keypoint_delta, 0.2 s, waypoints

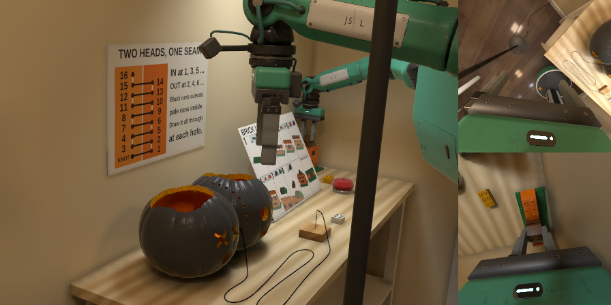R 338 442 2146, 0 100 1, -83 0 56, 30. L 64 183 800, 0 100 0, -1 0 100, 110. Base. Camera 1345, 1 24 97, 100 -5 0

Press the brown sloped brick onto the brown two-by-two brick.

R499502500476501516526501481 L500499501 B500500500
